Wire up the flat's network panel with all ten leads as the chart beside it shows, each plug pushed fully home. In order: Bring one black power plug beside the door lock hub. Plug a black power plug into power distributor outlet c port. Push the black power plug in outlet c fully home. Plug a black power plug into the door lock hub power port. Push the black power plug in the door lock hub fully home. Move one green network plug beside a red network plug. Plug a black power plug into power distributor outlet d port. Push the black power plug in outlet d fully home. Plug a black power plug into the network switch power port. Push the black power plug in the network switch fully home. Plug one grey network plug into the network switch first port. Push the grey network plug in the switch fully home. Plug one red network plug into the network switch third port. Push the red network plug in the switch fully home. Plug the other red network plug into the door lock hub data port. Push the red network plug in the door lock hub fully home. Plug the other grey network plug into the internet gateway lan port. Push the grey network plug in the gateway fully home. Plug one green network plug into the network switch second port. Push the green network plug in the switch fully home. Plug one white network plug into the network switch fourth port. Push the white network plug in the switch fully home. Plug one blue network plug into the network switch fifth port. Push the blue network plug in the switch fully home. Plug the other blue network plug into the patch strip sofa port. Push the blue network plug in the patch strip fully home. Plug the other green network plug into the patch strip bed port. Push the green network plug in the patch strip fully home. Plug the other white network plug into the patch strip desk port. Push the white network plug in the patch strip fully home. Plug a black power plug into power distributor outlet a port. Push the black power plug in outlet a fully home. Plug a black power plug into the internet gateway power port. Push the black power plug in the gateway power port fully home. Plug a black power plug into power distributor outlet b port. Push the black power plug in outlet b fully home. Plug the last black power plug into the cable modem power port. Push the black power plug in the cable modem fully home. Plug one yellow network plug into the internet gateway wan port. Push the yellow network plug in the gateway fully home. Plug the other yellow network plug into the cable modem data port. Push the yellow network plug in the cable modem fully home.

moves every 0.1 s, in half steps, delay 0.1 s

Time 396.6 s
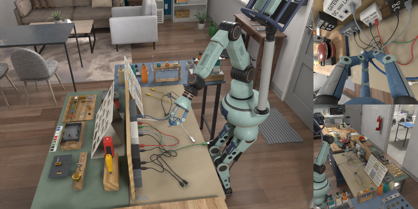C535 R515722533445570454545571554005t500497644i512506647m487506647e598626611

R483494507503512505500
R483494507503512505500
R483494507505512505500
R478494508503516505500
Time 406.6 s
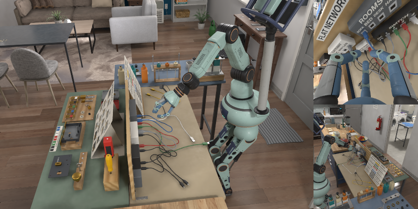C535 R499715543429564470548575545026t500479647i518510647m482510647e596626611

R526504504499478496500
R516504503495486493500
R514504502493488493500
R514504500493488495500
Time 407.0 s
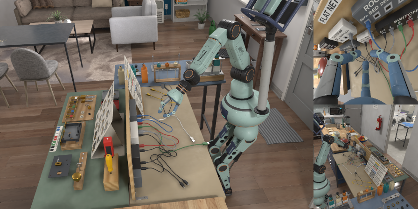C535 R504715544436566459545574550027t500479647i518510647m481510647e598624615

R516504503495488495500
R519508505495488493500
R518508503495486493500
R526508500494472497500
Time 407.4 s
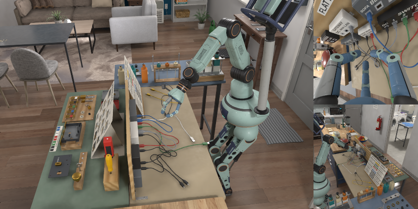C535 R508716544444567451543574552027t500479647i518510647m481510647e599623617

R540514503492456497500
R546518504498446498500
R548524504508440501500
R544528503509438506500
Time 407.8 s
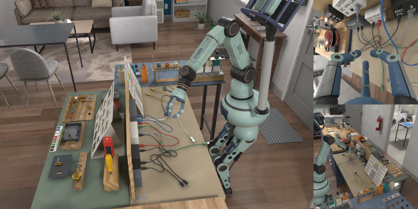C535 R517719544463567435525574562027t500479647i518511647m481510647e598623620

R542530501509438508500
R540530501509438506500
R538530501507438505500
R535532500506438503500
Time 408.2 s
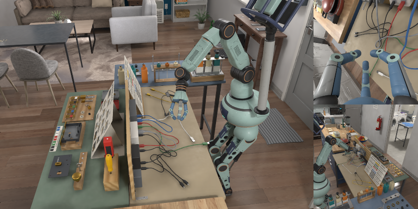C535 R528726544495570429486570570027t500479647i518511647m481510647e590627620

R535534498506436503500
R533536498506436503500
R531534495504438501500
R529534495504438499500
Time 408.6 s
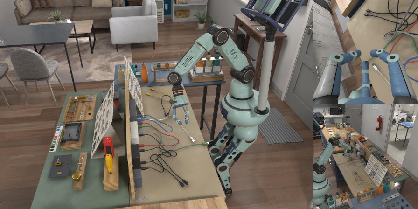C535 R536734543527573437452567557027t500479647i518511647m481510647e581635615

R529536495504438501500
R529538495504438499500
R530540493505438497500
R530544493505440497500
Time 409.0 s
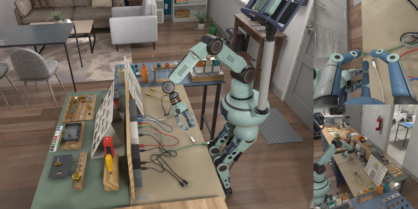C535 R544742543553574459431566531027t500479647i518511647m481510647e572647606

R530546493507440495500
R532550493509438493500
R534556492509440493500
R532556491510452491500
